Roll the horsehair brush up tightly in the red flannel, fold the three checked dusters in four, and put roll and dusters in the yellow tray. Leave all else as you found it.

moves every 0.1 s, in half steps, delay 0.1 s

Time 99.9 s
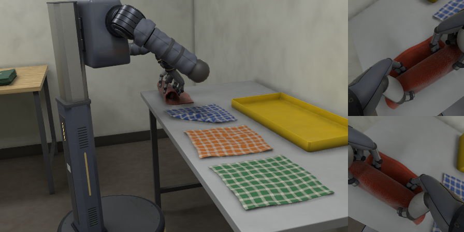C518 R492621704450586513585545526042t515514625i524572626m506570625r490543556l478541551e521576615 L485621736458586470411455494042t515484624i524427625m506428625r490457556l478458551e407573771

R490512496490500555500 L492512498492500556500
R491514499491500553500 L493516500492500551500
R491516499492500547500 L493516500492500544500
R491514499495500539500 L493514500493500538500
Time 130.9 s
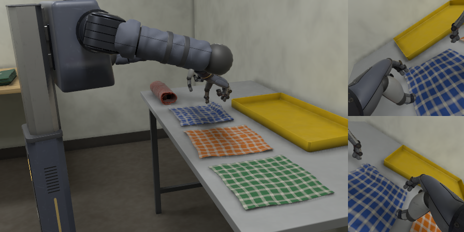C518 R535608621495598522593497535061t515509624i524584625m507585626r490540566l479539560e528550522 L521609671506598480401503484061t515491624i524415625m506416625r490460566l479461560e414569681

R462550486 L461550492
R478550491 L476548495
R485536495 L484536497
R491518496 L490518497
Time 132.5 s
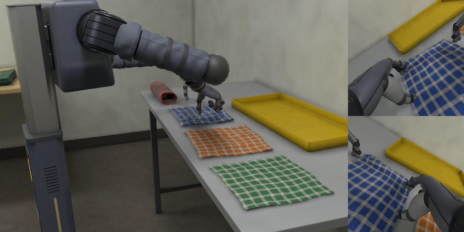C518 R531619619495597522596498529061t515509624i524584625m507585626r490540566l479539560e526556523 L521619672505598478401502490061t515491624i524415625m506416625r490460566l479461560e415571679

R499536502i500495500m500495500 L499536502t500495500m500505500
R499542502t500505500i500495500m500495500 L500542500i500505500m500505500
R499538502t500504500i500495500m500495500 L499538502t500496500i500505500m500505500
R500530500t500504500i500495500m500494500 L497532501t500496500i500505500m500505500
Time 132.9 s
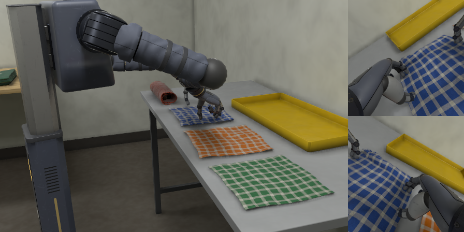C518 R531628620495597522596498529048t515515624i524577626m506578626r490540566l479539560e524561524 L521628673504598478401502490049t515486625i524422625m506422626r490460566l479461560e415574677

R500522500t500504500i500495500m500494500 L500524500t500496500i500505500m500505500
R500512500t500504500i500495500m500494500 L501512498t500496500i500505500m500505500
R498506499t500504500i500495500m500495500e501498503 Lt500496500i500505500m500505500
Rt500504500i500495500m500495500e503496504 Lt500496500i500505500m500505500
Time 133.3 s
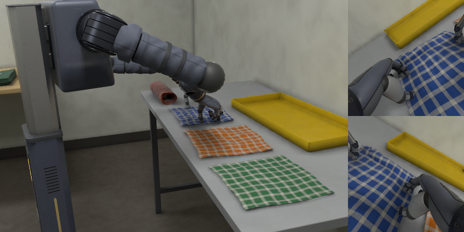C518 R532629620496597522596497529038t515519624i524572626m507572625r490540566l479539560e523562525 L521629672505598479401503490040t515482625i524428625m506427625r490460566l479461560e416575676

Rt500504500i500494500m500495500 Lt500495500i500505500m500505500
Rt500504500i500494500m500495500 Lt499495500i500505500m500505500
Rt500504500i500494500m500496500 Lt499495500i500505500m500505500
R500504500t500504500i500494500m500496501 L498506499t499495500i500505500m500505500
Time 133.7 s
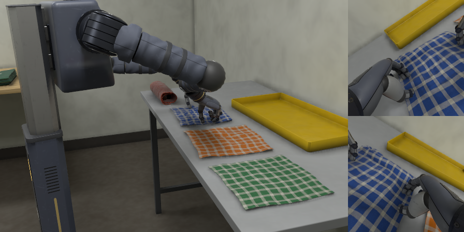C518 R532629620496597522596497529027t515523624i524565626m507567625r490540566l479539560e523562525 L521629672505598478401503490029t515477625i524434625m506433625r490460566l479461560e416575676

Rt500504500i500494500m500496501 Lt500494500i500505500m500505500
Rt500505500i500494500m499496501 Lt500494500i500505500m500505500
R497506501t500505500i500494500m499495500 L500506500t500494500i500505500m500505500
Rt499505500i500494500m500495500 Lt500494500i500505500m500505500
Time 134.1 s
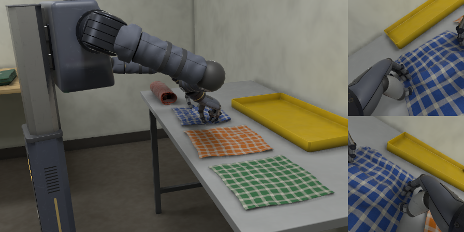C518 R531629620496597522595497530016t516529624i524557626m506562625r490540566l479539560e523562525 L521629672505598479401503490017t515471625i524440625m506439625r490460566l479461560e416575676

R500506500t499505500i500494500 Lt500494500i500505500m500504501
Rt500505500i500493500m500496501 L498504499t499494500i499506500m500504501
Rt500505500i500493499m500497501 Lt499494500i499506500m500505501
Rt500505500m500496501 L498506499t500494500i500506500m500505500
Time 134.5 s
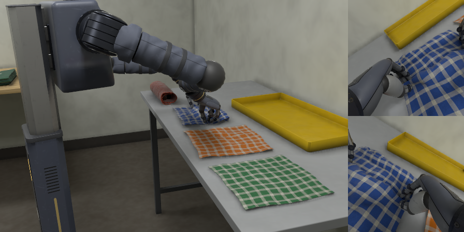C518 R532629620496597522596497530005t515534625i524550626m506556625r490540566l479539560e523562525 L521629672505598479401503490005t515465625i524446626m506444626r490460566l479461560e416575676

R498506499t500506500m500496501 Lt500493500i500506499m500506500
Rt500507499m500496500 Lt500492499i500505498m500506499
R498504499t500509499m499500500 L498504499t500491499m500506500
R498492499t500505499i499499500m500499500 L498492499t500495498i499502499m500502499
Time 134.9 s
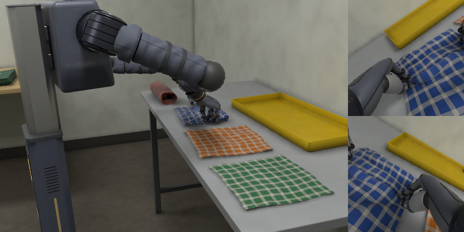C518 R531629620496597522596497530001t515536625i525549625m506554625r490540566l479539560e523562525 L521629672505598479401503490000t515462626i525449626m507448626r490460566l479461560e416575676

R500476500t502520493i497492497m499491496r500500499l500500499 L497476501t502480492i496510497m499509495r500499498l500500498
R502466501t504533484i494484493m499483491r500500497l500500497 L500466500t504466483i494517493m498516490r500500497l500500497
R501468498t506540476i493480490m498480488l501500497 L501466498t503469486i495515494m498514492r500500497
R499480497r500500497 L500480500t503476490i497512495m499510494r500500497l501500497
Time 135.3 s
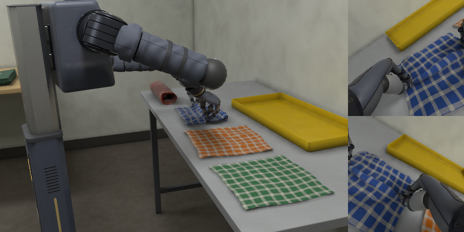C518 R531623620496597522596498529000t515544623i524546624m505552625r490540564l479540557e524559524 L521623672505598479401503490000t514461625i524451625m506449626r490460564l479461557e415573678

Rt506536478r500500497l501501498 Lt503476491r500500497
Rl500500498 L500500500r500500497l501499498
Rr500500497l500500498 Lr500500497l500500498
Rt505536478m498479487r500500497l500500498 Li495509496l500500498
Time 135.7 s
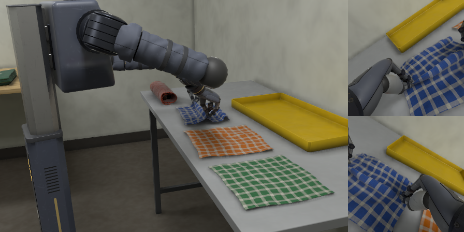C518 R531623620495597522596498529000t515545623i524547624m506552625r490540561l479540555e525559524 L521622672505598478401503490000t515461625i526452625m508448626r490460560l479460555e415573678

Rl500501498 Lr500499497l500500498
Rr500501498l500501498 Ll500499498
Rr500501498l500501498 Lm497511495
Lr499499499l500499499
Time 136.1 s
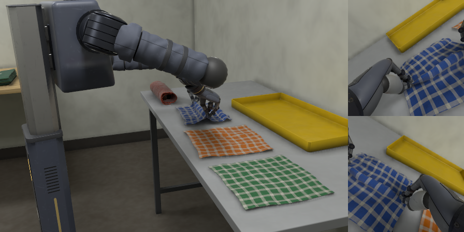C518 R531622620495597522596498529000t516544623i524547624m506552626r490541558l478541552e525559524 L521622672505598478401503490000t515460625i525452625m508448626r490459557l479460552e415573678

Rr499501499 Ll500499499
Rl500501499 Li496509496r500499499
Rr500502499 Lr500499499l500499499
R497496501 L497496501
R491484500498500504500 L489484499500500504500r500499499
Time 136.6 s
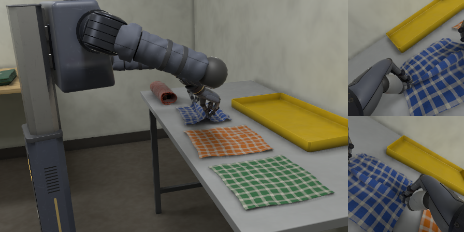C518 R531622620495597522596498529000t516544623i524547625m506552626r490542556l478542551e525559524 L521622672505598478401502490000t514460625i525451625m506449626r490458556l478458551e415573678

R482470496496500509500e509478500 L480470495499500511500
R472454493495500515500e512470499 L472454493498500517500
R464442491493500519500e512470499 L464442491497500519500
R460436491494498522500e512468499 L460434491498500521500t504474489i495511495m499512493
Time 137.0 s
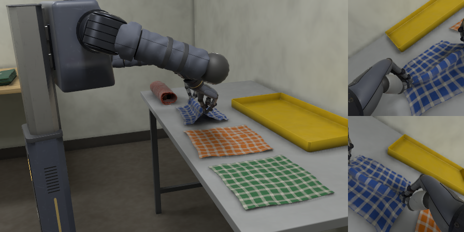C518 R526615619487597519595507529000t516544623i524547625m506552626r490543556l478542551e527553524 L516615671496597478401493490000t514460625i525451625m506449626r490457556l478458551e413568681

R459434493494498522500 L458434490497500523500t504470487i495513494m499514492
R461440492492500521500 L462438490497500523500t505467484i495516493m500516491
R466448492493500519500 L466446492497500519500t507463481i495518491m501517489
R473456496495500515500 L472456493497500514500t506460478i493520490m498519488
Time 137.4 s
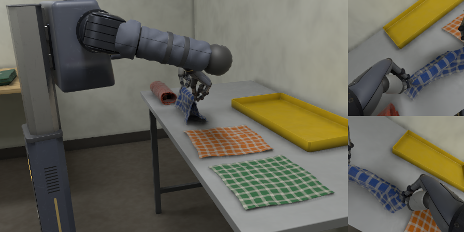C518 R517601617472595514593523529000t516544623i524547625m506552626r490543556l478542551e529548525 L507601669480595476403478490000t514460625i524451625m506449626r490457556l478458551e414562685

R479470497496500512500 L478470496498500513500t506461479i494519491
R486504497 L486502497t505468485i495515493m498515491r499499499l500500499
R495536497 L495536497t503476490i496511495m498511493
R511554501502500496500 L511556501499500497500t503477491m498510494
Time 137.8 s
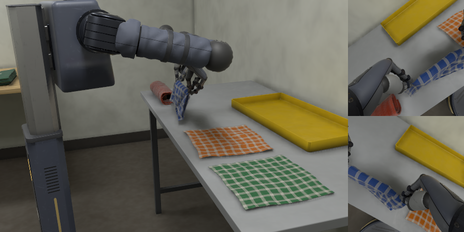C518 R513598616466593512591529528000t516544623i524547625m506552626r490543556l478542551e528549525 L502598668474593476405471490000t514460625i523452625m507449626r490457555l478458550e413561685

R528558507504500493500e495518497 L528560507501500494500
R539558508503500490500 L540558509503500490500l501500501
R545554509503500490500 L545554509501500489500t504475490i496512495m500512494r500500501
R547552510505500489500 L545552509502500487500t505471487i496514494m499514492
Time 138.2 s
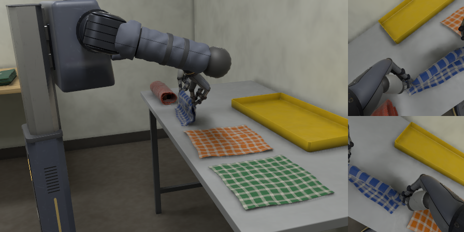C518 R519611618471595514593524529000t516544623i524547625m506552626r490543556l478542551e527553525 L509611669479595476404476490000t513459625i524451625m506448626r489457555l478458550e417566682

R547550510504500488500 L547548510502500487500t505467484i495516492m498516491
R549546509504500487500 L548546510503500486500t506463481i495518491m497517490e527516482
R551542510505500485500 L552542512502500483500t507460478i494520490m496519488
R553536510506500483500 L552536512503500481500t507457475i492520490m497521487
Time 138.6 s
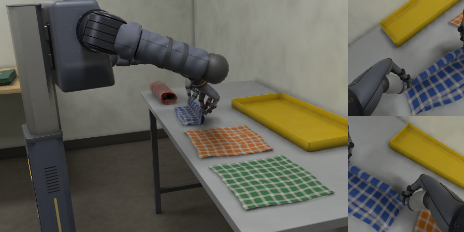C518 R530622620480597516594515530000t516544623i524547625m506552626r490543556l478542551e525557525 L520621671488596477402485490000t513459625i525452625m506448626r490457556l478458551e423570677

R548528510507500481500 L551528510503500481500
R541520507505500485500e497506505 L541520507503498484500
R531514504504500488500e499502506 L530514506502498487500
R516506503 L515508505502500492500t508459477i493517491m498519488
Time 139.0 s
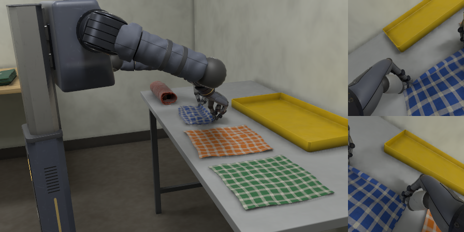C518 R541627622491598520595503530000t516545623i524547625m506552626r490543556l478542551e524559526 L530627673500598478401497489000t513459625i524454624m506449626r490457556l478458551e428574673

R504502502m498482489 Lt506466484i495513494m498516491r500500499l500500499
R500500500501500498500 Lt505474489i496509496m499512494
Lt504477491i497508497m499511495
Rr499501500
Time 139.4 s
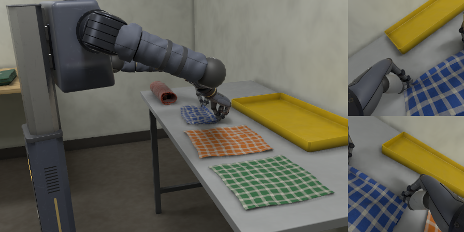C518 R542628623493598521595500530000t515548622i524546624m506548624r490543556l478542551e524559526 L532628674502598479401500490000t513460625i524454624m508448626r490457555l478458550e428574673

Li497509496m498511494l500500501
hold
R500500500t506532480m498484489 Li496507497r500500501
R508498502t503518491i497494497m500496496r500499502l500499501 L508500502t503489496i500498501m499501498r500501502l501501502
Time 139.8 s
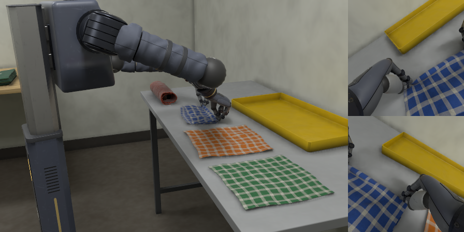C518 R542628623493598521595500530000t515547622i524547624m506548624r490543556l478542551e524560526 L532628674502598479401500490000t512460625i523453625m506448626r490457556l477458551e428574673

R514496503t501488501i502515502m501515501r500499503l501498505 L516498503t503513500i503477504m500481500r500501503l501501503
R520492505t500467503i501531502m501533502r500498508 L521492503t503530500i503469502m500472500r500502508l501502507
R520486505t500465504i501533501m501528502r500498507 L519486503t502533500i501471500m500475500r500501505l501501504
R510470503t500471501i499518499m499522500l500500502 L511470501t500521499i498483498m500483499
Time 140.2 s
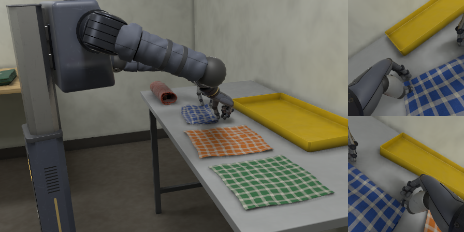C518 R546626624493598521595500530045t515518626i525578627m507578626r490541564l479540556e524558527 L536626675502598478401500490051t515487625i525422627m506421626r490459562l478460557e432573672

R502454496t500487499i499510498m499509499r500499503l500500502 L503454499i498490498r500500502l500500502
R500438482e518466478 L498438486
R499430462l500500502e521460457 L500432464i500498499r500500502
R499446426500502500500e519468425 L500446431r500500502l501500501
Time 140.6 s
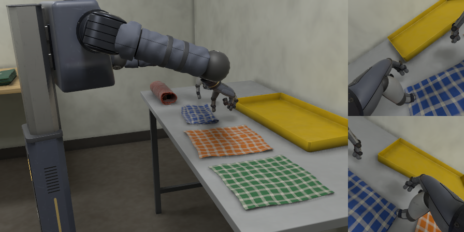C518 R546614620494598521595500530059t515510624i524584625m506584625r490540566l478540558e528552522 L536614671502598479401500489060t515491624i524416625m506416625r490459564l478460558e431570675

R498470394e513478397 L501466398500502500500
R499480379500502500500l501499501e505480382 L500478382r500501501
R498482377e495480379 L499480379499502497500l500501501
R497482378500500500500e484478378 L498482381
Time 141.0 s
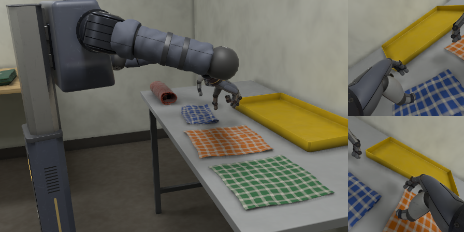C518 R546608595494598521596499529060t515509624i524584625m506584625r490540566l479539559e529547497 L536608647503598479400501490060t515491624i524416625m506416625r490460566l479461559e432572672

R498482381500500500500e474476380 L497482383
R499482379500502500500e464472382 L499480384500502500500
R497484378500502500500e455466384 L500484382
R497488378 L502488383501502498500
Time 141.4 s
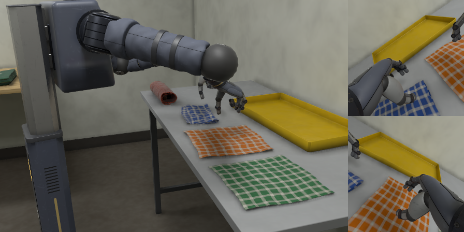C518 R546604568495597522596498528060t515509624i524584625m506584625r490540566l479539559e521541471 L536604622503598479400502491060t515491624i524416625m506416625r490460566l478461560e439576665

R497498383498500499500 L499498388
R498518401 L498518403
R499538421500502500500 L500540424
R501554445 L501554449e503520470
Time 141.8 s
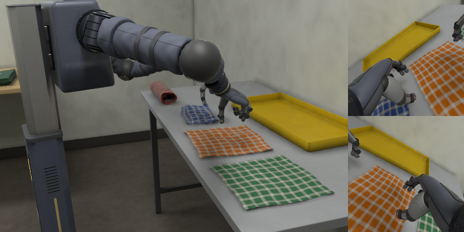C518 R545609545496597522596498527060t515509624i524584625m506584625r490540566l479539559e508537453 L536609599504598479400502492060t515491624i524416625m506416625r490460566l478461560e445582654

R501558467500500500500 L500556469
R499550479 L500548482
R500536487 L498534486498502499500
R499518493 L499518493
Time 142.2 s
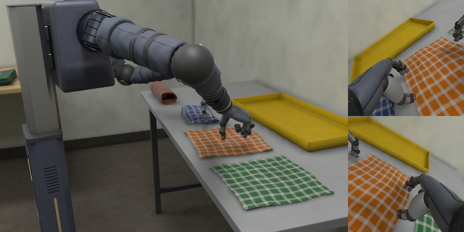C518 R545619540496598522596498527060t515509624i524584625m506584625r490540566l479539559e506539451 L536618594504598478400502493060t515491624i524416625m506416625r490460566l478461560e444585650

hold
R500500500
hold
R500502500t500505500i500495500m500496500 L499502502t500495500i500505500m500504500
R500516500t500506500m500495500 L499516502m500505500
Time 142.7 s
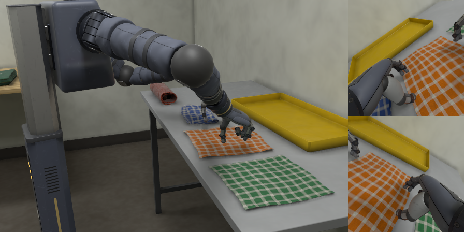C518 R545619540496598522596498527058t515510624i524583625m506583625r490540566l479539559e506539451 L536619594504598478400503493058t515490624i524417625m506416625r490460566l478461560e444585650

R499534502i500495500m500495500 L498534504t500495500i500505500
R498540504t500504500i500495500m500495500 L500540504t500496500i500505500m500505500
R499538502t500504500i500495500m500495500 L501538503t500496500i500505500m500505500
R499532502t500504500i500495500m500495500 L500532500t500496500i500505500m500505500
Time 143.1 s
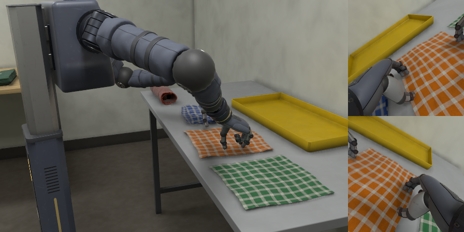C518 R545627541496598522596498527045t515516624i524576625m506576625r490540566l479539559e507543453 L536627595504598478400502493046t515484624i524424625m506423625r490460566l478461560e442587648

R500524500t500504500i500495500m500495500e508506511 L498524499t500496500i500504500m500504500
R500512500t500504500i500495500m500495500 Lt500496500i500504500m500504500
Rt500504500i500495500m500496500 Lt500496500i500504500m500504500
Rt500504500i500495500m500496500 L500506500t500496500i500504500m500504500
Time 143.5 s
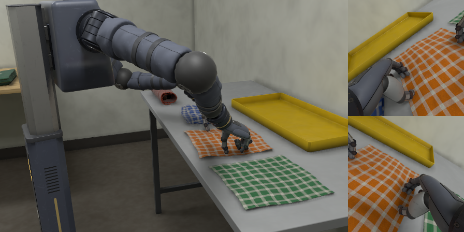C518 R545629541497597522596497527035t515521624i524570625m506571625r490540566l479539559e508544455 L535629595504598478400503493037t515480624i524429625m506428625r490460566l478461560e441588648

Rt500504500i500495500m500496500 Lt500495500i500504500m500504500
Rt500504500i500495500m500496500 Li500504501m500504501
Rt500505500i500495500m500496501 Lt499495500i500504501m500504501
R500504500i500495500m500496501 L500506500t499495500i500505500m500504500
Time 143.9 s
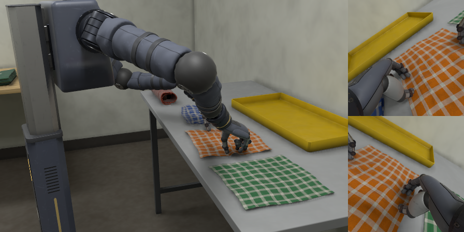C518 R545630541497597522596497527026t516524624i524564625m506567625r490540566l479539559e508544455 L536629595505598478400503493028t516476625i524434626m506432625r490460566l478461560e441588648

Rt499505500i500495500m500496501 Lt499495500i500507499m500505500
R497504501t499505500i499495500m500495500 L498506499t500495500i500507499m500505500
Rt500505500i499495500m500495500 Lt500494500i500506500
Rt500505500i500495500m500495500 Li500504500m500504500
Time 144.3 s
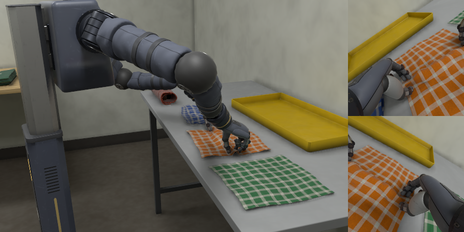C518 R545629541497597522596497527014t515530625i524558625m507561625r490540566l479539559e508544455 L536629595505598478400503493016t515471625i524442625m507438625r490460566l478461560e441588648

Rt500505500i500495500m500496501 Lt500494499i500505500m500504500
R497504501t500505500i500495500m500496501 L499506497t499494500i500505500m500504501
Rt500506500i500494500m500496501 Li500505500m500504501
Rt500506500i500493499m500495500 Lt500496500i500505500m500504501
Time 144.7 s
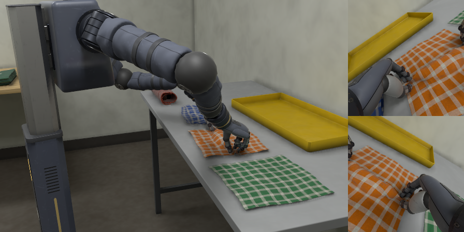C518 R545629541497598522596497527004t515535625i524553626m507556625r490540566l479539559e508544455 L536629595505598478400503493005t515465625i524447626m507443625r490460566l478461560e441588647

Rt500506499i500494498m500495500 Lt500494500i500506499m500504501
Rt500507500m500495500 Lt500494499m500505500
R498504499t500506499m500495500 L498504499t500493499m500505500
R498490499t500504499m500494500 L498492499t501488497i498506498m499504498
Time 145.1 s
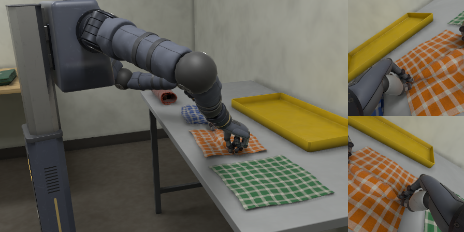C518 R545629541497597522596497527000t515537626i525548625m507552626r490540566l479539559e508544455 L536629595505598478400503493000t515463625i525450626m507446626r490460566l478461560e441588647

R498476499t501513496i498495498m499496498 L498476499t502473489i495513495m498511494r500500498l501499498
R500466500t503530488i495489495m498489493r500501498l500500498 L500466500t505459478i492520490m498518488r500500497
R498466499t506544477i493483491m497483488r500500497 L500466500t506456474i491522488m498521487l501500497
R498480499t507547473i493480489m498481487l501500497 L499478502m499520488r500500497l501500497
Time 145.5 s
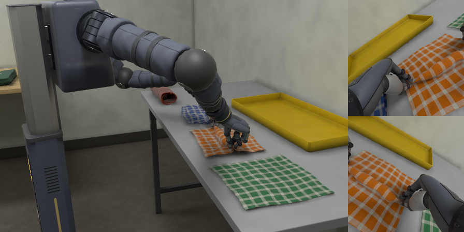C518 R545623541496597522596497527000t514538626i523548625m506550625r490540564l479539558e507541453 L536623594504598478400503493000t514459624i525451625m506447625r490460563l479461557e442587648

Rt507546474i494479489r500500497 Lt507459476r500500497
Rr500500497l501501498 Li491521489r500500497l500500498
Rr500500497l501500498 Lr500500497l500500498
R501496498i492479489r500500497l500500498 L499498502i491521489l500500498
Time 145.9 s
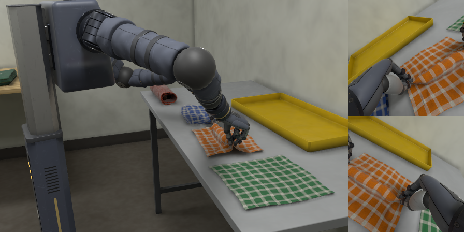C518 R545622541496597522596498527000t515539625i524548625m506550625r490540561l479540555e507541453 L536622594504598478400503493000t514459624i525451625m507447625r490460560l479461554e443586648

R497480496497500505500l500500498 L493480501501498507500r500499497l500499498
R491458496496500513500r500501497l500500498 L487458498499498515500l500499498
R487438496494498522500l500501498 L481436497498498521500e533468510
R483424494492498525500r500501498 L477422497498498526500r500499499l500499499
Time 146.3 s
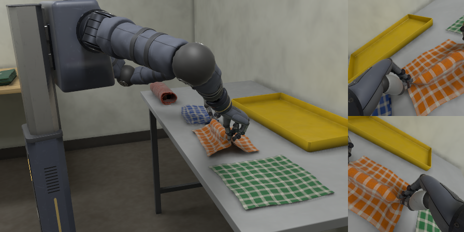C518 R542612541485597519596510528000t515539625i524548625m506550625r490541558l479540552e506536451 L532612593493597477401491491000t515459624i525451625m506447625r490459557l478459552e447583649

R480420495491496527500r500501498l500501499 L477420497497498528500l500499499
R480426495492496525500l500501499 L478426496497498528500r500499499
R484438497492498521500r500501499 L481438497498498521500r499499499
R488456496494498517500r499502499 L485456499498500517500t506459476e528464507
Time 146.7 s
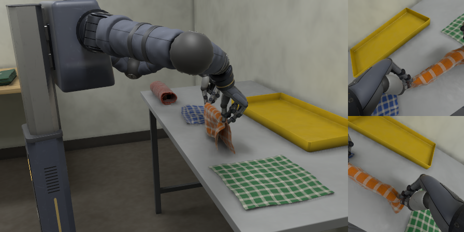C518 R538598540470594514593525528000t515539625i525548625m506550625r490541556l478541551e506531450 L527598592478594476404475490000t515459624i525451625m506447625r490458556l478459551e455576649

R490494497 L489494499499500511500r499499499e512472517
R496534498 L495532502e496496512
R511554501501500498500 L511554505501500498500e487514503
R528560503501500494500 L527562509502500492500r500499500
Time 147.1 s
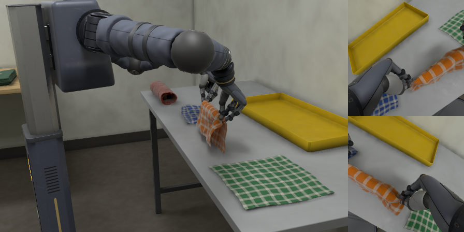C518 R537602540467593513591528529000t515539625i525548625m506550625r490543556l478541551e507532451 L527602592475594475405471490000t515459624i525451625m506447625r489457556l478458551e455574651

R539560506503500490500 L538560510501500489500
R546556507504500488500e517514520 L543556512501500489500
R547552508504500488500e518516522 L547554514502500487500
R549552509504500488500e519520525 L547554512502498487500
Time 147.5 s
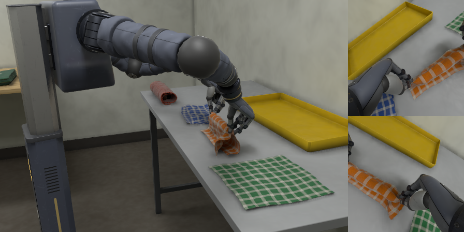C518 R547614542474595515593521530000t515539625i525548625m506550625r490543556l478541551e511536455 L536615594482595476403479490000t515459624i525451625m506447625r490457556l478458551e454577648

R549552509504500487500 L549550513503498486500
R554546509503502484500 L553546515503500484500
R554538509504502482500 L553538515503500481500
R552530508505500480500 L549532513503500481500
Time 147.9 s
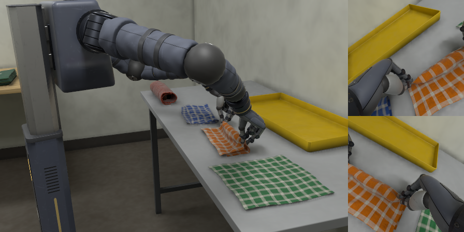C518 R559624544484597518595510530000t515539625i524548625m506550625r490543556l478541551e514541461 L548624597493597477401490490000t515459624i525451625m506447625r490457556l478458551e456578644

R544522506506500483500 L541524511502500483500
R531516504504500488500 L531516509503500486500
R517510502502500492500 L517510506
R507504499
